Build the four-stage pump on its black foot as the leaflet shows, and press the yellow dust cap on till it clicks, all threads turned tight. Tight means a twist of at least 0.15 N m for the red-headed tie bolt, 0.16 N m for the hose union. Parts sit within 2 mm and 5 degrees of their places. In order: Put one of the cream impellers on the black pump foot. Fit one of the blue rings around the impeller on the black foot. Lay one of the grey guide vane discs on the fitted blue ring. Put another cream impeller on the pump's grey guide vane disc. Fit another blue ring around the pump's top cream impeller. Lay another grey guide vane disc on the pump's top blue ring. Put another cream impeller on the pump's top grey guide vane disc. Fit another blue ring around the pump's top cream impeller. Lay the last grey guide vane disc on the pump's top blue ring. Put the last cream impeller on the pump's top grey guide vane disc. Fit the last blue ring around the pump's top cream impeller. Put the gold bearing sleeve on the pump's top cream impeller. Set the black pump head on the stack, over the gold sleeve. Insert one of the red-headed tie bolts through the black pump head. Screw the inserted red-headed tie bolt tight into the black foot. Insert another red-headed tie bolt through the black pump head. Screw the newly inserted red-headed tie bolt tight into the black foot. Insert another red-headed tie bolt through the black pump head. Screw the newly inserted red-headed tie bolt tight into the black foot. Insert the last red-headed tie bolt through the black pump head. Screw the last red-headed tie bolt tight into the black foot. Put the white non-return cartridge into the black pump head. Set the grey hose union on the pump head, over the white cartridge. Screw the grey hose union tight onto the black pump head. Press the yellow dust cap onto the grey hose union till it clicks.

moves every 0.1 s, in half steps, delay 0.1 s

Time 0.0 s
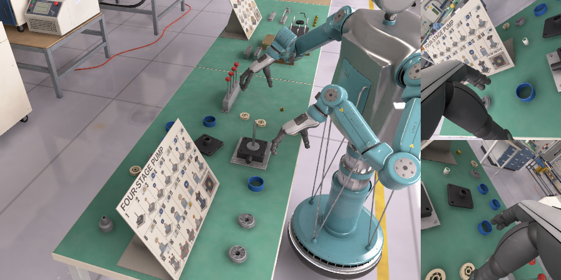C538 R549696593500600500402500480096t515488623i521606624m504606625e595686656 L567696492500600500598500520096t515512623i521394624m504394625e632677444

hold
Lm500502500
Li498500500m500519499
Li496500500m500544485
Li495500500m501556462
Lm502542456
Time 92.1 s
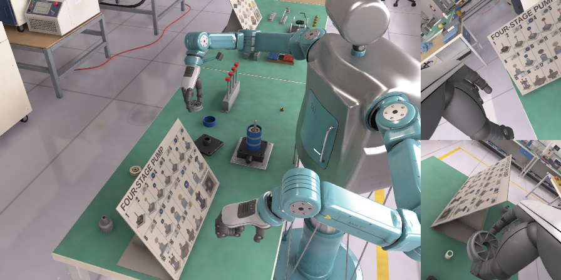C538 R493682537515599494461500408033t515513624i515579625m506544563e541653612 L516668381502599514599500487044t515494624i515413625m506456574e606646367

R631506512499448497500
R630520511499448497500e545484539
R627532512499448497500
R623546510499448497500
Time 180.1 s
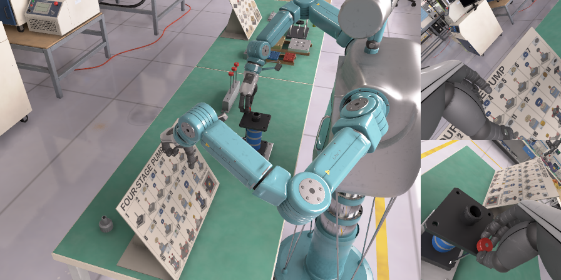C538 R536698555500600501444500417016t514531624i524563626m506560625e592617621 L480668445509599511579500439044t515494624i515413625m506456574e550647389

R504500497500548500500e504486497
R504502497498552499500e510534516
R504500497498556499500e509562525
R503500499500558500500e503564515
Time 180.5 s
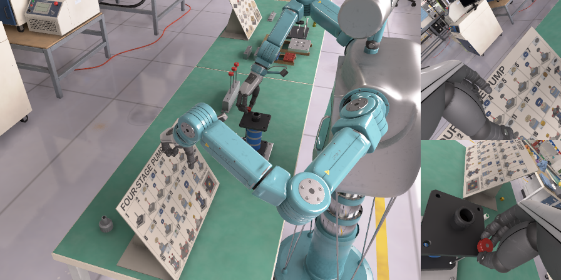C538 R536698555500600500418500443016t513531624i524563626m506561625e594620623 L479668446509599511579500439044t515494624i515413625m506456574e549647389

R501500498500566500500
R501500498500586500500
R502502496500604500500t506517495e437524456
R500500496500614500500
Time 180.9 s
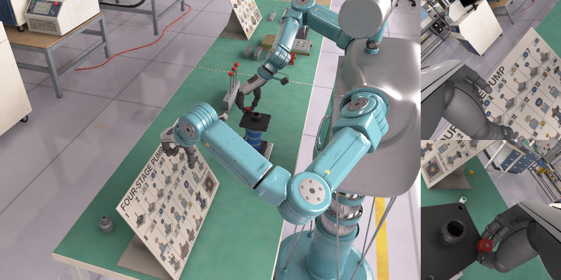C538 R537698555500600500400500501016t513531624i524563626m506561625e587628620 L480668446509599511579500439044t515494624i515413625m506456574e550647389

R500500496500618500500e414520419
R500500496503620499500
R500500496503620499500e427496401
R498500495501620498500e441454397
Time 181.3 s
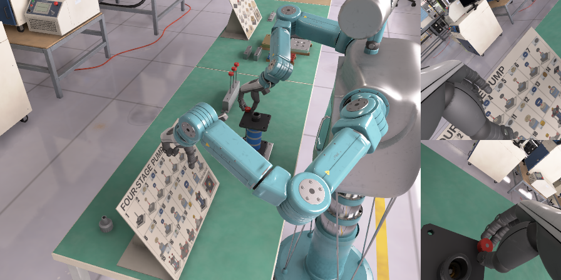C538 R537698554500600499437501577016t513530624i524563626m506561625e571631603 L480668446509599511579500439044t515494624i515413625m506456574e550647389

R498500495503608499500e457454413
R497500496503566499500
R497500496
hold
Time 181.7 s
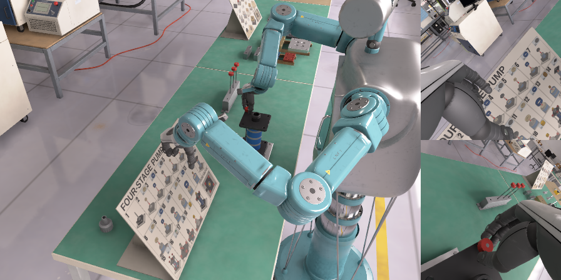C538 R537698554500600500482500598016t513531624i524563626m506561625e565625591 L480668445509599511579500439044t515494624i515413625m506456574e550646389

Rt507516495m499494498
Rt505511497i499493498m500496499
R497500496498502499500t501503499i500498499m500499499
Rt500499500i500501500m501500500
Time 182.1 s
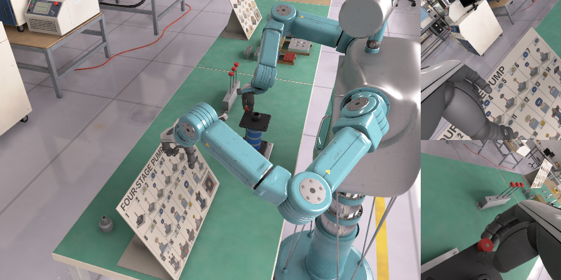C538 R537698554499600500483500599017t513531624i524563626m506562625e565625591 L480668445509599511579500439044t515494624i515413625m506456574e550646389

R496498498t500498500i500501500m500501500
R498494499501490498500t500498500i500502500m500502500
R498492499501446498500t501498500i500502500m500502500
R500490500501404498500t501495500i500506500m500505499e531468552
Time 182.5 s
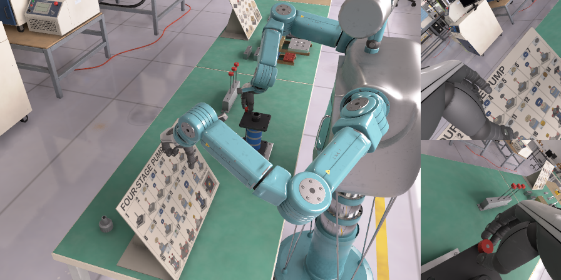C538 R536697554500600500467500594022t513528624i524566626m506565626e567624593 L479668445509599511579500439044t515494624i515413625m506456574e550646389

R504490502498384499500t502496500i500504499m500505499e548462568
R504492502498382499500e561470581
R502496501500382500500m500501500e572482587
R501500503500382500500
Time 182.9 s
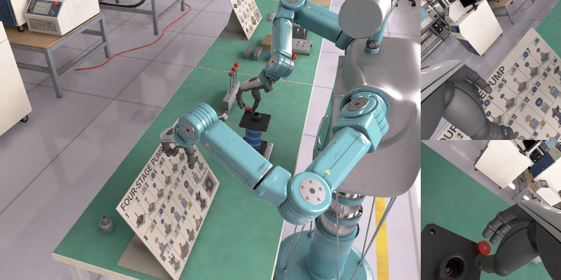C538 R537696554500600500407500536030t515524624i524569625m506570625e579617609 L480668445509599511579500439044t515494624i515413625m506456574e550647389

R501500503500382500500e581496574
R499500502498390499500
R497498501498420499500
R496498503497448501500e520478506
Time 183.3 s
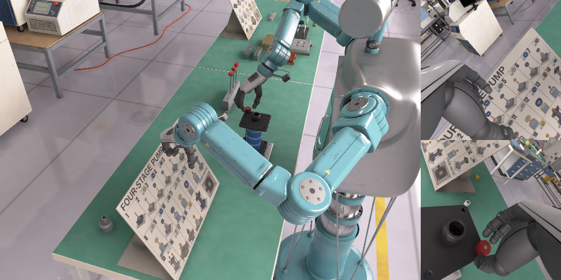C538 R537696554500600501408500461030t515524624i524570625m506569625e592615620 L480668445509599511579500439044t515494624i515413625m506456574e550647389

R497500501498460499500
R499500502498464499500
R500502500500464500500e490448468
R499500502500462500500e485444459
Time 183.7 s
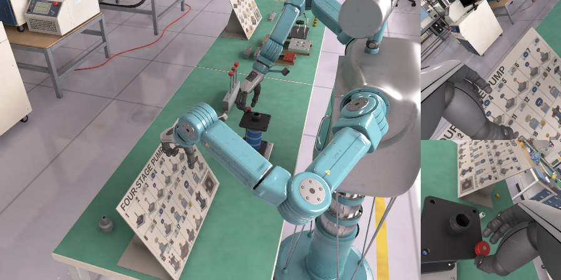C538 R537696554500600500423500436030t515524624i524570625m506569625e592607617 L480668446509599511579500439044t515494624i515413625m506456574e550647389

R496498503500466500500
R496500500500468500500
R500500500500466500500
R502500501500466500500e512578542
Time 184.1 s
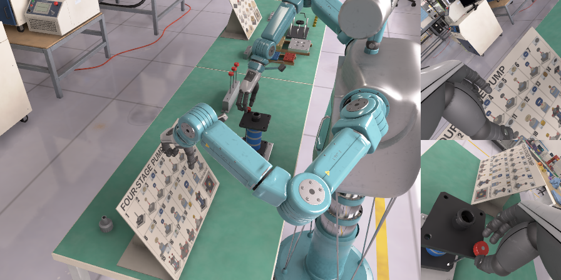C538 R536696554500600500442500419030t515524624i524570625m506569625e592611619 L480668445509599511579500439044t515494624i515413625m506456574e550647389

R502500501500468500500
R501502503500468500500
R499500502500466500500
R499500502500450500500
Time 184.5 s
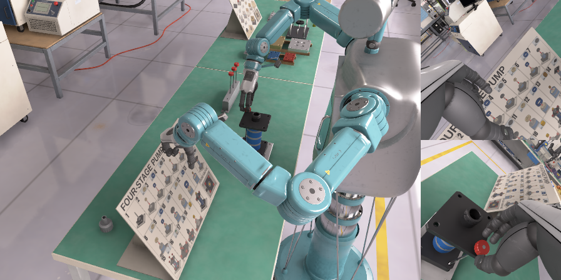C538 R536695555500600500463500407030t515524624i524570625m506569625e592622623 L480668445509599511579500439044t515494624i515413625m506456574e550647389

R499502502500422500500
R497502501500400500500
R496500498500390500500e430530444
R496500495500384500500
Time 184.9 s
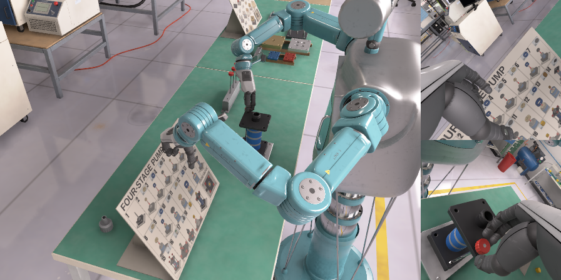C538 R536696555500600500530500405030t515524624i524570625m506569625e582632616 L480668445509599511579500439044t515494624i515413625m506456574e550647389

R496504495502382501500e423512413
R497508496502382501500
R502512496502382501500e442502412
R502514496502398501500e460500430
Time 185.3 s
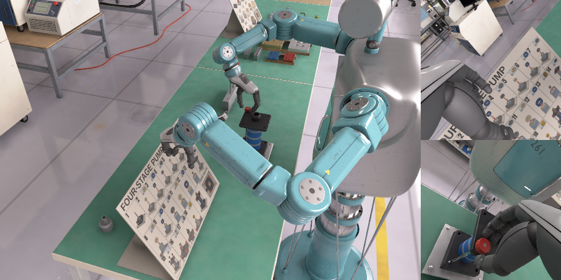C538 R536697554500600498592499462030t515524624i524570625m506569625e568634598 L480668445509599511579500439044t515494624i515413625m506456574e550647389

R499508497504444502500e480496460
hold
hold
R499500502502500501500
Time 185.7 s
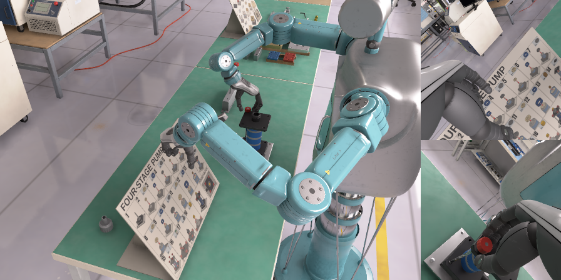C538 R536698554500600500599500485030t515524624i524570625m506569625e566634593 L480668445509599511579500439044t515494624i515413625m506456574e550647389

Rt500504500i500497500m500497500
Ri500496500m500496500
Rt500504500
Rt500504500i500496500m500496500
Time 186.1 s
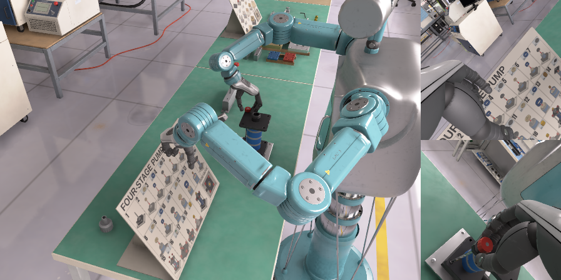C538 R536698554500600500599500486023t515528624i524567625m506566625e565634593 L480668445509599511579500439044t515494624i515413625m506456574e550647389

Ri499500500m500496500
R500500500t500503500m500496500
Rt500499500i499499500m501500500
R500502500500502500500t501506498i500495499m500497499
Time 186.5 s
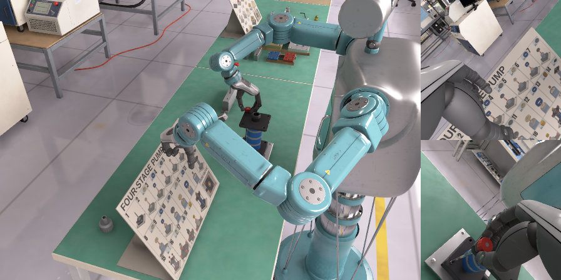C538 R536698554500600500599500486020t515530624i524567625m506564625e566634593 L480668445509599511579500439044t515494624i515413625m506456574e550647389

R500502500500520500500t501512497i499493499m500495498
R499500502500562500500
R499500502500598500500t501511497i499493498m500495498e538502567
R501500503500614500500t502512497i499492498m500494498
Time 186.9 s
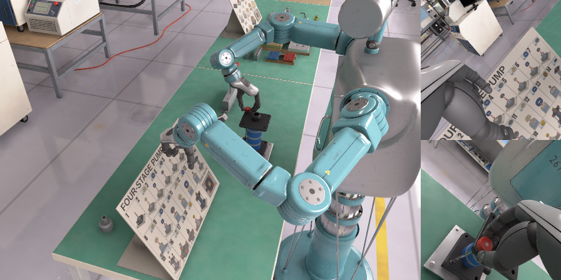C538 R536698554500600501585501447016t514532624i524565625m506562625e570635601 L479668445509599511579500439044t515494624i515413625m506456574e550647389

R501500503500618500500t503514496i499491498e566492586
R501500503498618499500t504516495i499491497m499493497
R504500502497616501500e575476573
R504500502497612501500i498491497
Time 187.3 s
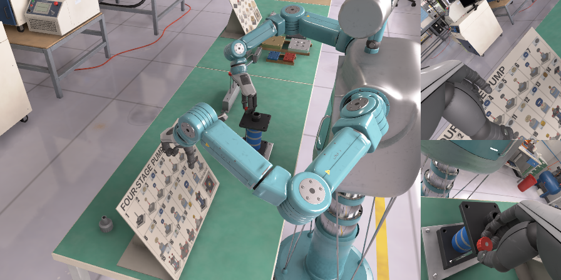C538 R536698555500600501515501401015t514532624i524564625m506561624e584632618 L480668445509599511579500439044t515494624i515413625m506456574e550647389

R503500499498604499500m500495498e553452537
R504500497498580499500
R504500497499558502500
R502500496499548502500
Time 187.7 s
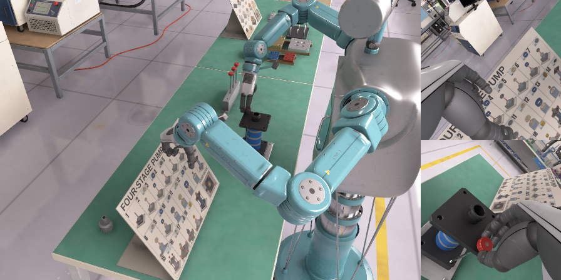C538 R536698555500600501455501411015t514532624i524564625m506561624e592622622 L479668446509599511579500439044t515494624i515413625m506456574e550647389

R502500496498546499500
R504500497498546499500e501464489
R505500496500550500500e505498503
R503500495500552500500
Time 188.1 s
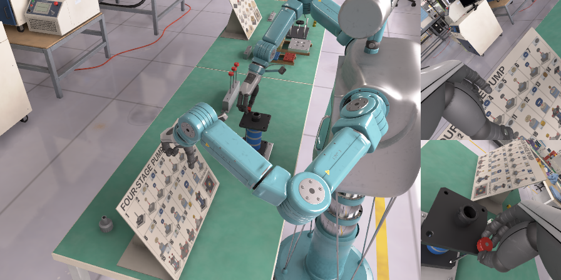C538 R536698555500600501427501432015t513532624i524564625m506561624e593615621 L479668445509599511579500439044t515494624i515413625m506456574e550647389

R502500496500554500500
R500500496500554500500
R500500496500570500500t506516494i498490497
R500500496500594500500e454528472
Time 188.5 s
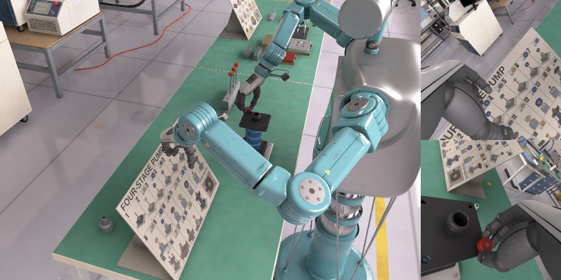C538 R537698555501600500405501470015t513532624i524564625m506561624e592622622 L480668446509599511579500439044t515494624i515413625m506456574e550647389

R500500496501610503500
R499500493501616503500e416516427
R498500495502618501500
R497500494502618501500e424522411
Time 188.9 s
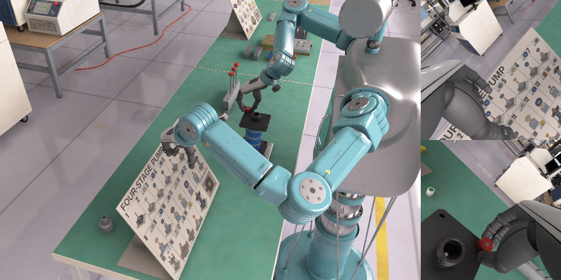C538 R537698555501600499414501551015t514531623i523564625m506560624e576627609 L480668446509599511579500439044t515494624i515413625m506456574e550647389

R497498494502586501500
R497498496502540501500t506517495m500497499
hold
hold
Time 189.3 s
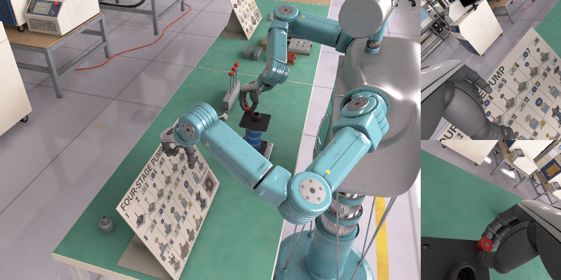C538 R537698554500600500440501580015t514532623i523564625m506561624e570629601 L480668446509599511579500439044t515494624i515413625m506456574e550646389

Rt506516495i499491497
Rt503508498i499496499m500498499
Rt500499500i499500500m500500499
Ri500501500m500501500
R496496498500494500500t500498500i500501500m500502500
R497492496500464500500t501498500i500502500m500502500
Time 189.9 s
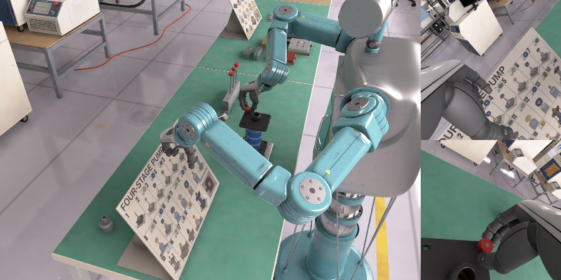C538 R537698554500600500439500579020t513529624i523566625m506563624e570629601 L480668445509599511579500439044t515494624i515413625m506456574e550646389

R498490499500432500500t501497500i500503500m500503500
R501494503500416500500m500502500e550478560
R501500503500412500500i500501500m500502500
R500506500500412500500t501498500m500503500e558492557
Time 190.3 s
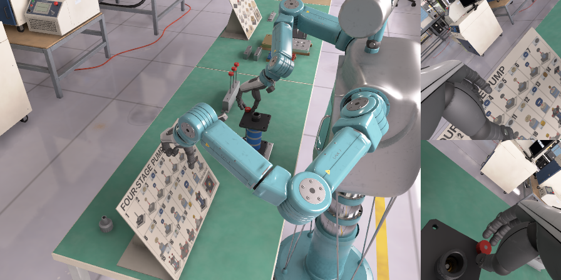C538 R537697554500600500406500534025t514527624i523568625m506566625e580625613 L480668445509599511579500439044t515494624i515413625m506456574e550646388

R500512500500418500500i500501500m501503500
R499508502499450502500i501501500m501502501
R501504503499482502500
hold
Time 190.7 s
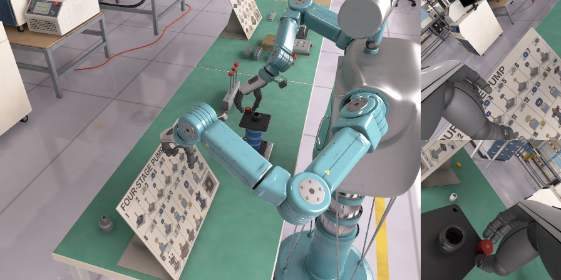C538 R537698554499600501400499495028t515525624i524569625m506569625e588625620 L480668445509599511579500439044t515494624i515413625m506456574e550647389

hold
R501500498t501501501i500497500m500497500
Rt501504501i500495500m500495500
Rm500495500
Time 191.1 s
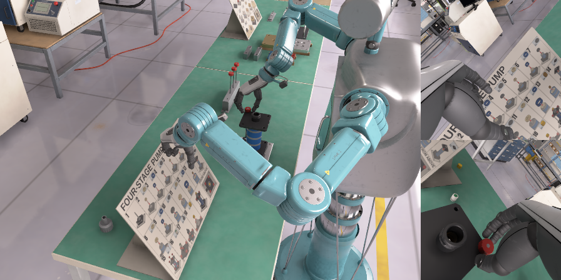C538 R537698554499600500400499495025t515526624i524567625m506566626e588625620 L480668445509599511579500439044t515494624i515413625m506456574e550647389

Rt500505500i500495500m500494500
Rt500505500i500495500m500499500
Rt500500499i500495500
R500500500500502500500t500507498i499498499m500496498
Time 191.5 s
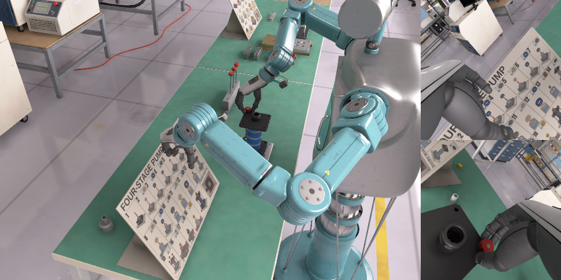C538 R537698554499600500400499495019t515529625i524563626m507564626e588625620 L480668445509599511579500439044t515494624i515413625m506456574e550647389

Rt501518494i498493497m499490496
Rt502524492i498490496m499487495
R502500501500504500500
R500500500500526500500t502521493m500489496
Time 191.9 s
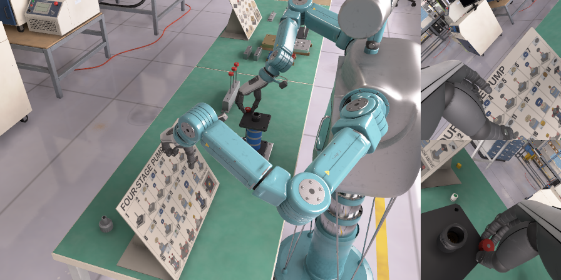C538 R537698554499600500400499497016t515531624i524562625m506562625e587626620 L480668445509599511579500439044t515494624i515413625m506456574e550647389

R500500500500548500500e466500471
R501500498500560500500
R501500498500564500500t503522492i498490497m499488495
R500500500501564498500t505523492e455508452
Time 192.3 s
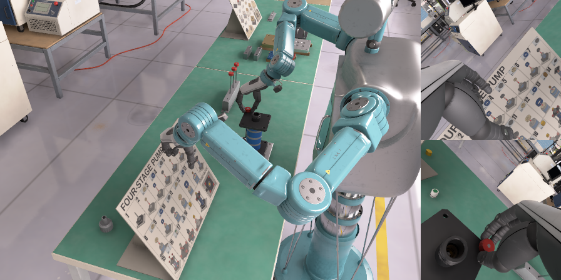C538 R537698554499600500407500537016t512531624i524561625m506563626e579627612 L479668445509599511579500439044t515494624i515413625m506456574e550646389

R500500500501564498500t507525490i497489496m499485493
R502500501500564500500t509528488i497488495m500484492
R502500501500564500500t510529488i497487495e467510456
R502500501501566498500e468490449
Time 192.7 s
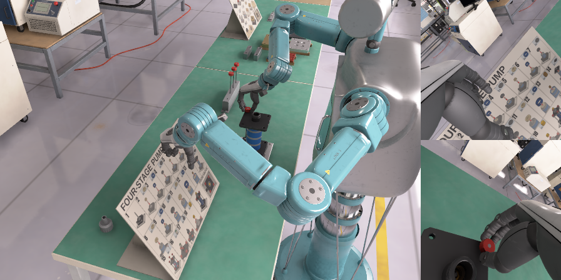C538 R537699554500600500434500575014t509532623i525560625m508564626e571630602 L479668445509599511579500439044t515494624i515413625m506456574e550647389

R503498499501562498500t512528489m498482492e473482452
R504498500500538500500t514528488
R504498500500514500500e496494491
Rt517528488m498481491
